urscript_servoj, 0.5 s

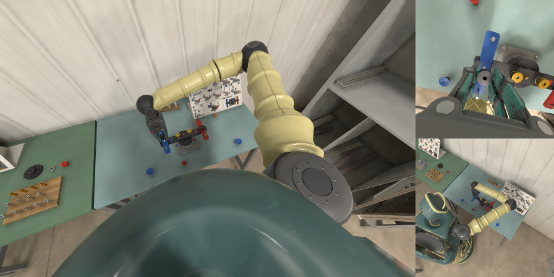R joints 91 38 74 117 83 76 -88, 620 -64 156, 0 0 -100, -22 -98 0, 28. Torso joints 827. Base. Head -33 57. Camera 110 -38 802, 46 -30 -84, -54 -84 0
servoj([1.5844, 0.6621, 1.2887, 2.0421, 1.4555, 1.3253, -1.5279])
rq_move(191)
set_torso([0.827])
set_base([0.000, 0.000, 0.0000])
set_head([-0.5733, 0.9882])

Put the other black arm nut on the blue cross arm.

servoj([1.5657, 0.6586, 1.2909, 2.0288, 1.4390, 1.3153, -1.5562])
rq_move(255)
set_torso([0.828])
set_base([0.000, 0.000, 0.0002])
set_head([-0.5717, 0.9877])
